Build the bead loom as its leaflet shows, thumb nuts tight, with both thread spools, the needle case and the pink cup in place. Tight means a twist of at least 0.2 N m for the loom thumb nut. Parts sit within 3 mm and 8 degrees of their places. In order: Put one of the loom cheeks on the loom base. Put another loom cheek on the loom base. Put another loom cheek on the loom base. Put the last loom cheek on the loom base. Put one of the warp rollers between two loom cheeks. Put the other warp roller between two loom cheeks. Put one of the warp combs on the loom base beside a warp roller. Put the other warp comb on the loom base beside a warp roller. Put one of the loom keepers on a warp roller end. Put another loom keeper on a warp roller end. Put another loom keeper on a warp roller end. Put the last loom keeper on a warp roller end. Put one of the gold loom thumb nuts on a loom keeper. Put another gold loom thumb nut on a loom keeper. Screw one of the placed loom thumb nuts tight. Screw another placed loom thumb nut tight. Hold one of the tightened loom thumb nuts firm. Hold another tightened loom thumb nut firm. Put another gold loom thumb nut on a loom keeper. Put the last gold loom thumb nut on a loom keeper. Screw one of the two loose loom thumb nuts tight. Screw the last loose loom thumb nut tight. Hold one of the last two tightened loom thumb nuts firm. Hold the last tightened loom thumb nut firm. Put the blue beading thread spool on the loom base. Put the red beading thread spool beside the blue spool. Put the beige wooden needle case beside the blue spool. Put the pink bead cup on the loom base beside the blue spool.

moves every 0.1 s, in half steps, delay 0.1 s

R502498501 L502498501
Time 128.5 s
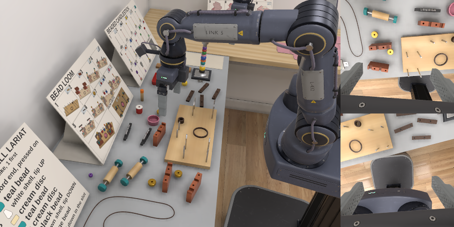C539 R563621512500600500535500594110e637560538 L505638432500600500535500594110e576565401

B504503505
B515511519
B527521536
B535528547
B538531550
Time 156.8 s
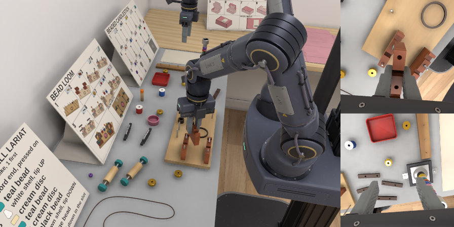C539 R523651571500600500529500596061e590567539 L527675447500600500597500526016e553569390

L559490623500532500500
L561490623500532500500
L561490623502532501500
L561490623502530501500
L556494611502528499500
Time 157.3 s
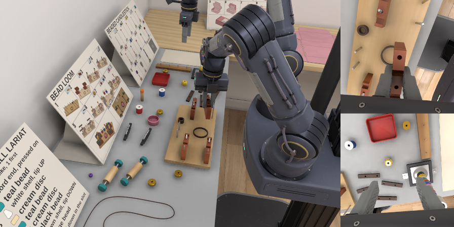C539 R523651571500600500529500596061e590567539 L540673476500600499600500501016e546573413

L543508583502522501500
L528522549502514501500
L512520518
L503508505
hold
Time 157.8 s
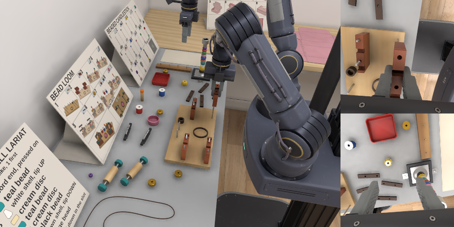C539 R523651571500600500529500596061e590567539 L551675498500600500598500482016e544578430

L501498496500500500500
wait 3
L501500496
hold
L501498496
L501498496
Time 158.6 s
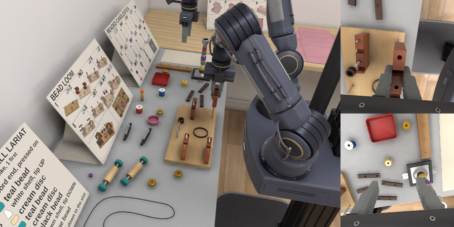C539 R523651571500600500529500596061e590567539 L551676498500600500598500482016e544578430

hold
L501500498
L501504498
L501508498
L501508496
L501508496
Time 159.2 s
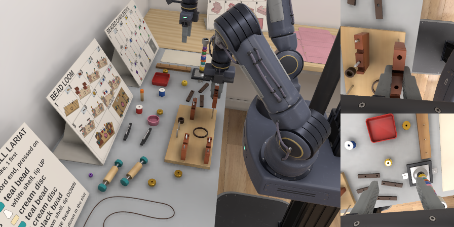C539 R523651571500600500529500596061e590567539 L551677497500600500598500482016e544578430

L502508499
L501498498
hold
L501498496
hold
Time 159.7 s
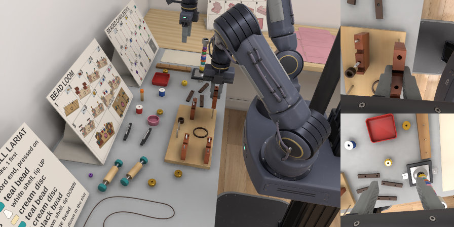C539 R523652571500600500529500596061e590567539 L550678497500600500598500482016e544579430

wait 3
L502498499
L502496499
L502498499
L501502498
L501506498
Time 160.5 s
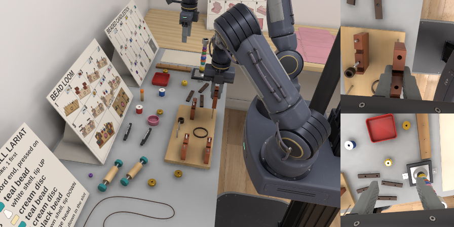C539 R523651571500600500529500596061e590567539 L551678497500600500598500482016e544578430

L501508498
L501510496
L501508496
L501508496
L501508496
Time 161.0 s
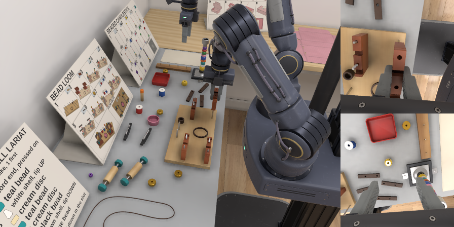C539 R523651571500600500529500596061e590567539 L551680498500600500598500482016e543579431

L503508497
L503508497
L501506496
hold
hold
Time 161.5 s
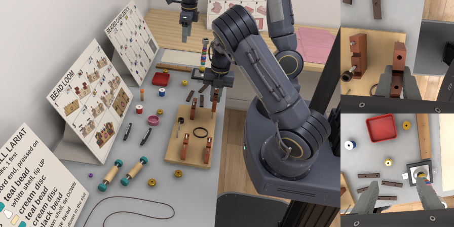C539 R523651571500600500529500596061e590567539 L551682497500600500598500482016e543580432

L501520496
L501540496
L501554496
L501552496
L501544496
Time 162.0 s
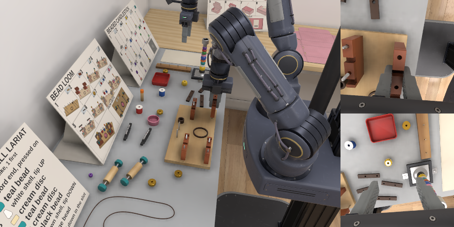C539 R523651571500600500529500596061e590567539 L551690498500600500598500482016e542583435

L503530497500502500510
L501514496500502500509
L501504496500500500500
hold
hold
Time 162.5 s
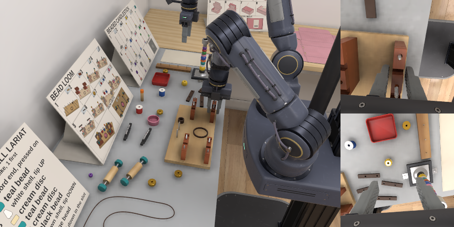C539 R523651571500600500529500596061e590567539 L551696497500600500598500481026e540586439

hold
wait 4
L502498501
hold
hold
hold
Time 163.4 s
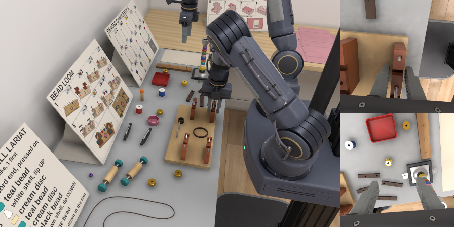C539 R523651571500600500529500596061e590567539 L551695498500600500598500481025e541586439

L501470498
L499440496
L485410485
L469404470500502500515
L439438445500504500500
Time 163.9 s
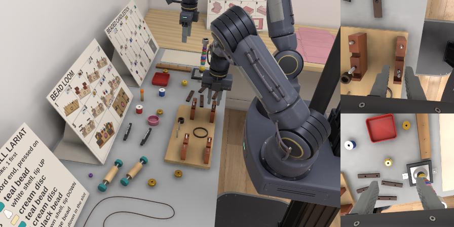C539 R523651571500600500529500596061e590567539 L550685497500600500598500481025e542581433

L414482422500504500500
L399512409498504499500e466508420
L397520409498506499500e467516424
L400524412
L399524409499504502500
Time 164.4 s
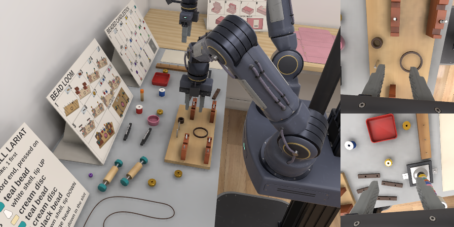C539 R523652571500600500529500596061e590567539 L526680476501600500597499477040e538579412

L397522409499504502500
L397520409499506502500
L400520414500506500500
L398522411500504500500
L402522412499504502500
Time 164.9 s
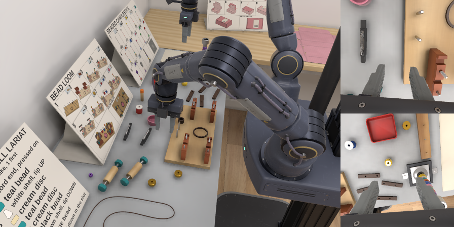C539 R523651571499600500529500596061e590567539 L502685455500600500596500473040e533584397

L402522412499504502500
L398522411499506502500
L400522414
L402522414499504502500e472556467
L405520417500506500500
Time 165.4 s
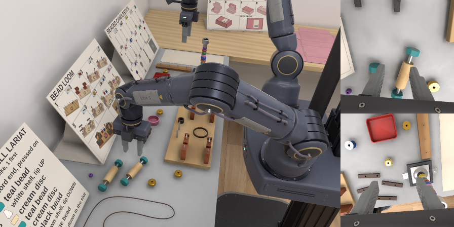C539 R523651571499600500529500596061e591567539 L474692430500600500595500469040e527594386

L423516433
L448510454
L475504476
hold
hold
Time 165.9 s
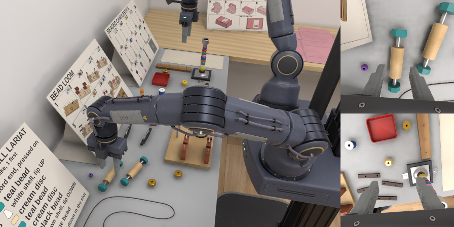C539 R523651571500600500529500596061e591567539 L459695417501600500594499466040e522605382

hold
hold
hold
L501498502
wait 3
L500522500
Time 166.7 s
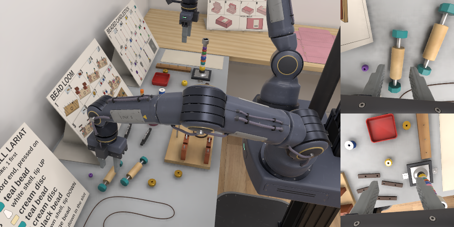C539 R523651571500600500529500596061e591567539 L459695418500600500594500467040e522605382

L500544500
L502552499
L502540499
L502522499
L500508500
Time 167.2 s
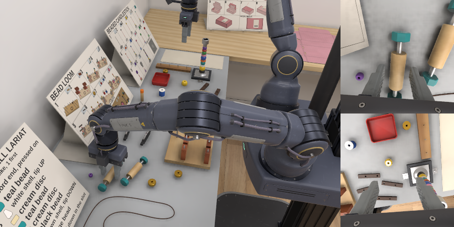C539 R523651571500600500529500596061e591567539 L459703418501600500594499467040e520610383

hold
hold
L502498499499500502461
hold
hold
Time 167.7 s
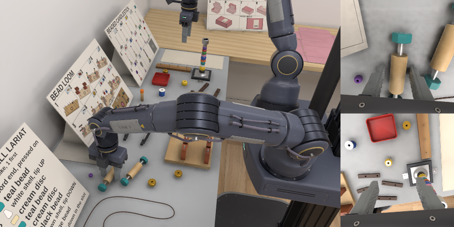C539 R523651571500600500529500596061e591567539 L459705418500600500594500467040e519610383

hold
hold
hold
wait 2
L510476503502496501500
L521456506502488501500
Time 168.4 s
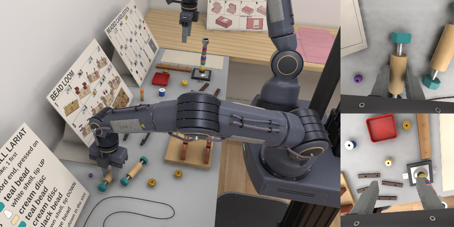C539 R523651571500600500529500596061e591567539 L459705418500600500594500467023e520610383

L552448515500466500500
L584456526501444498500
L607462534501428498500
L616466537501420498500
L618468537501418498500
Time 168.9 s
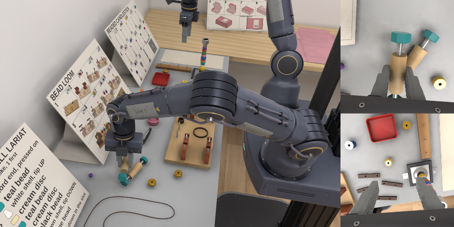C539 R523651571500600500529500596061e591567539 L474695423499600500600501502023e528594383

L618468537501418498500
L620466538501418498500e558436523
L616466537501420498500e559442521
L616468537501420498500e560446523
L617470535500420500500e561452526
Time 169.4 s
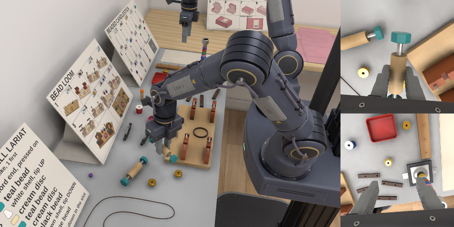C539 R523651571500600500529500596061e590567539 L504687433500600500573500568023e543576389

L609478533500426500500
L596488529501434498500
L563510520501454498500
L531526509501478498500
L512524503
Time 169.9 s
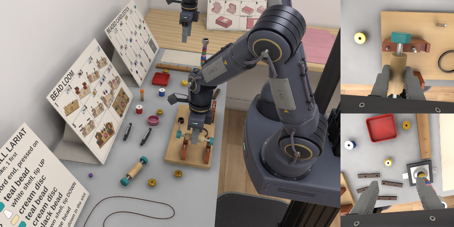C539 R523651571500600500529500596061e590567539 L528682441499600500524500597023e555567395

L504510499500498500500
hold
hold
hold
hold
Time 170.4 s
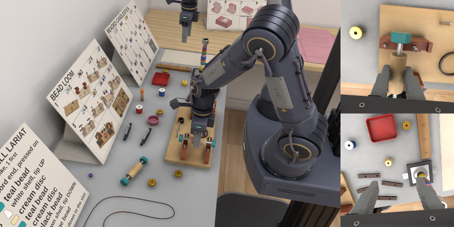C539 R523651571500600500529500596061e590567539 L530686441500600500519500598023e554567397

hold
L501500498
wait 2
L501498498
hold
L502500499
L504504499
L504508499
L502510499
L502510501
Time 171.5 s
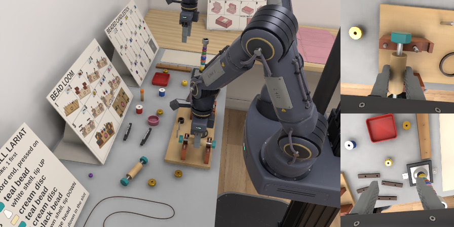C539 R523651571500600500529500596061e590567539 L530688441500600500519500598023e553568398

L502510501
L501508498
L501508498
L501508498
L502510499
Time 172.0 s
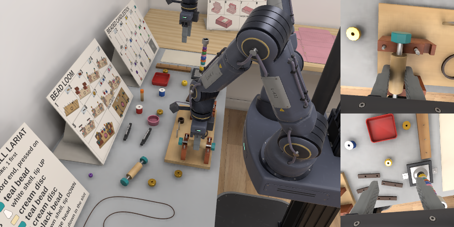C539 R523651571500600500529500596061e590567539 L530690441500600500519500598023e551569400

L502510499
L502508499
L501506498
hold
hold
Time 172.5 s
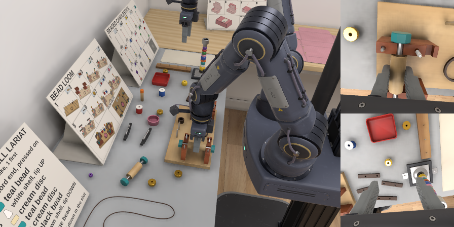C539 R523651571500600500529500596061e590567539 L530693441500600500519500598023e549570401

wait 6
L502500499500500500510
hold
hold
hold
hold
L500498500
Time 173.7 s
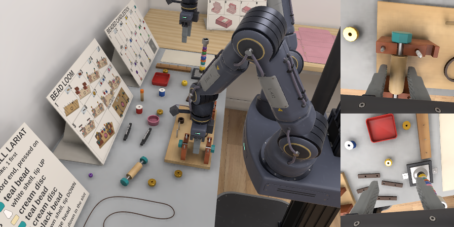C539 R523651571500600500529500596061e590567539 L530693441500600500519500598033e549570401

L500486500
L501460498
L488442492502490501506
L451448482502466501500
L415472470500440500500
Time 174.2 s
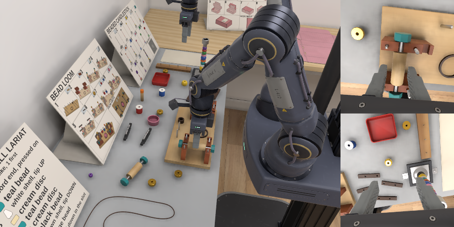C539 R523651571500600500529500596061e590567539 L528685441500600500513500599033e554567397

L391504461500424500500
L378528455500416500500
L374538454500414500500
L377538457500416500500
L379536458499416502500
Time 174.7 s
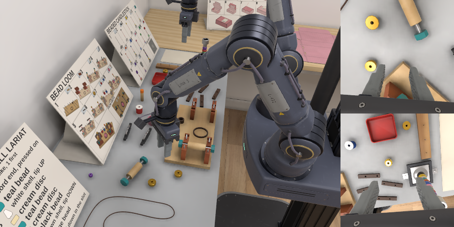C539 R523651571500600500529500596061e590567539 L499688430501600500447500585039e545573398

L396532463499428502500
L425522473499448502500
L453512483499468502500
L481504493499486502500
hold
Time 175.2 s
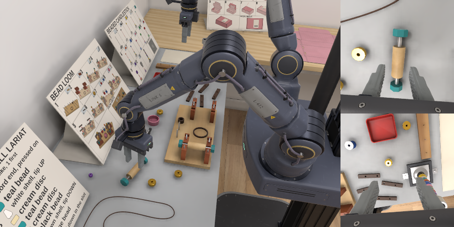C539 R523651571500600500529500596061e591567539 L478694423500600500414500551039e533583402

hold
hold
hold
L502524501
L502546501
L502552499
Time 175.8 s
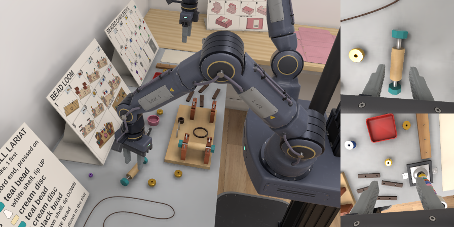C539 R523651571500600500529500596061e590567539 L478696423500600500413500550039e532584402

L502540499e480524497
L502524499e487516494
Le494508498
L500500500
hold
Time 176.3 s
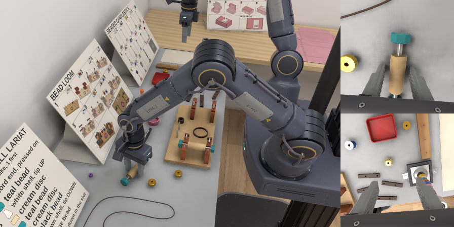C539 R523651571500600500529500596061e590567539 L478705423500600500413500550039e528589403

hold
L502498499500500500461
hold
hold
hold
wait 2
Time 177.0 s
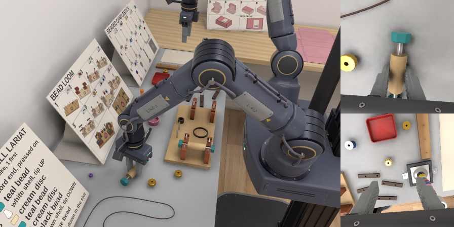C539 R523651571500600500529500596061e590567539 L478705423500600500413500550023e528589403

hold
hold
L502474499
L509450507502502501500
L531442536502516501500
L560452569500532500500
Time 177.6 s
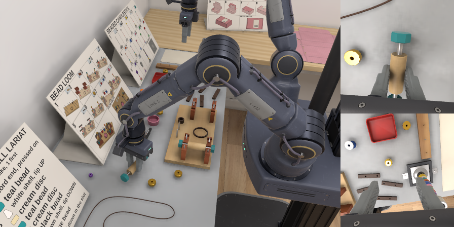C539 R523651571500600500529500596061e590567539 L478701424500600500413500550023e530586402

L576464590498542499500
L579470595500544500500
L581474596500544500500
L581474596500544500500
L583474598500544500500
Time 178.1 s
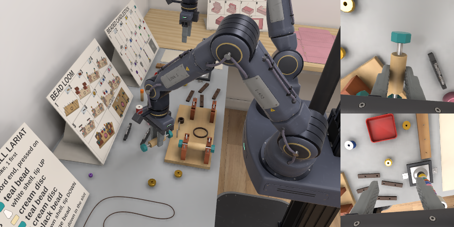C539 R523651571500600500529500596061e590567539 L498691448499600500438500579023e539577410

L583472598501544498500
L583474596501544498500e517492536
L582474594500544500500e514496537
L583474596500544500500
L581474596500544500500
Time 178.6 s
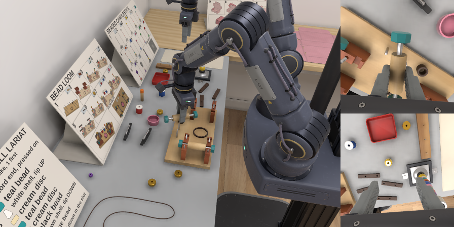C539 R523651571500600500529500596061e590567539 L518684474499600500474500597023e545574420

L581474596502544499500
L579476595502544499500
L575490588500540500500
L566510575500534500500
L541530545500522500500
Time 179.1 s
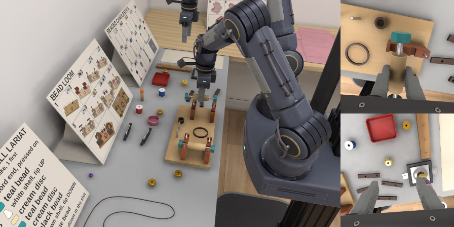C539 R523651571500600500529500596061e590567539 L538680498500600499512501599023e550575434

L515540515
L501530498
hold
hold
hold
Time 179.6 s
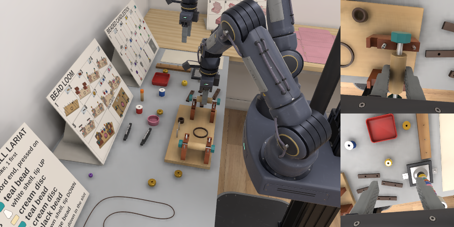C539 R523651571500600500529500596061e590567539 L541686502500600500518500598023e550579441

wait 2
L501502498
L501506496
L501508496
L502508499
L502508499
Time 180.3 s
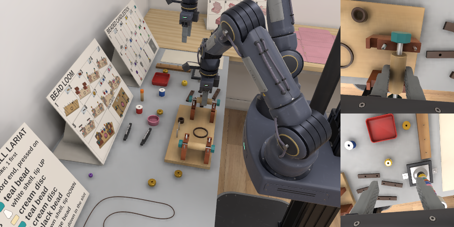C539 R523651571500600500529500596061e590567539 L541688502500600500518500598023e550579442

L501508498
L501508496
L501510496
L501510498
L501508498
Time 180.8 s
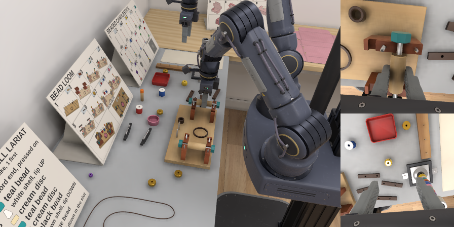C539 R523651571500600500529500596061e590567539 L541690502500600500518500598023e549580443

L502508499
L502508499
hold
L501500498
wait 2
L501498498500500500510
hold
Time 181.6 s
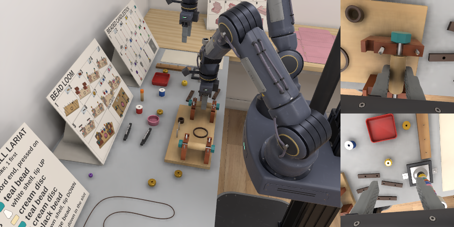C539 R523651571500600500529500596061e590567539 L541693502500600500518500598023e549582444

hold
hold
hold
hold
L503484497
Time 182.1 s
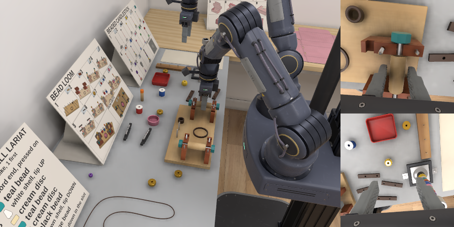C539 R523651571500600500529500596061e590567539 L541693502500600500518500598033e549582444

L503458497
L484436491502512501500
L452428480502530501500
L416448466500548500492
L392488457500562500500e436528447
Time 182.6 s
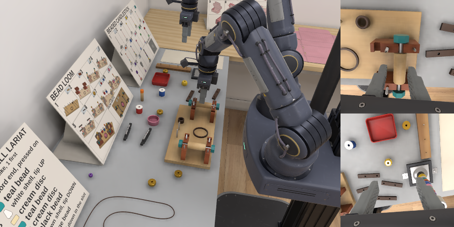C539 R523651571499600500529500596061e590567539 L539684501500600500524500597033e549578437

L381522452498570499500
L379534451500572500500
L382532454500572500500
L379532451499574502500
L379532451499572502500
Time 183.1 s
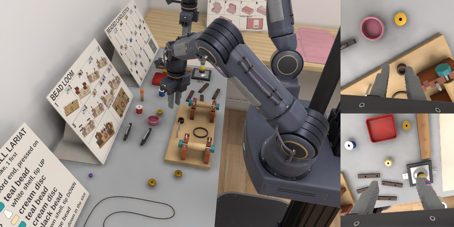C539 R523651571499600500529500596061e590567539 L508685489501600500577499564025e532588425

L377532451501572502500
L384530453502570501500
L388528454499568502500
L405524461499558502500
L432516475499542502500
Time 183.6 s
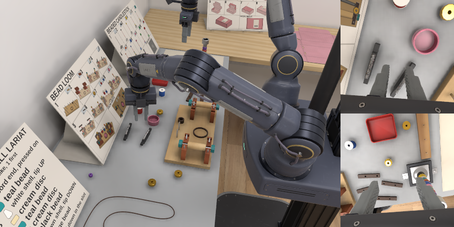C539 R523651571499600500529500596061e591567539 L477693476501600500600499506025e520605418

L461508485501526502500
hold
L497500497
hold
L502498499
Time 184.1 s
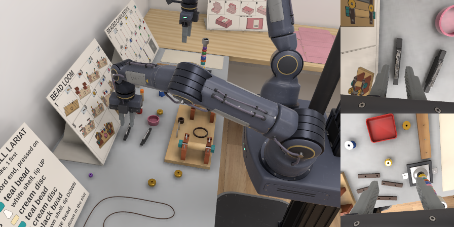C539 R523651571500600500529500596061e591567539 L467696473500600500599500485025e517611417

L502510499
L502532499
L501546496
L501544496
L501530498
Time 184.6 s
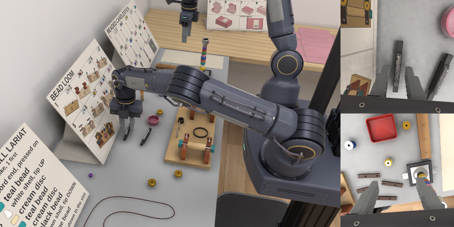C539 R523651571500600500529500596061e591567539 L467703472500600500599500486025e516614418

L502514499500500500500
L502502499
hold
L502498499500500500475
hold
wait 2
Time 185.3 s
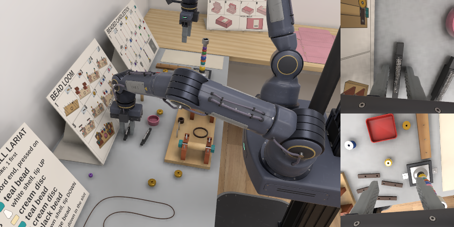C539 R523651571500600500529500596061e591567539 L467706472500600500599500486025e515616419

hold
hold
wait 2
L507470496500494500500e503488490
L521444491500486500500
L555436480500464500500
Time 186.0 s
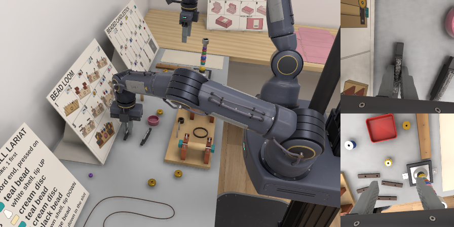C539 R523652571500600500529500596061e591567539 L467704472500600500599500487009e516615418

L594444468500440500500
L617452460500424500500
L625456456501416498500
L629460455501414498500
L629460455501414498500e573412469
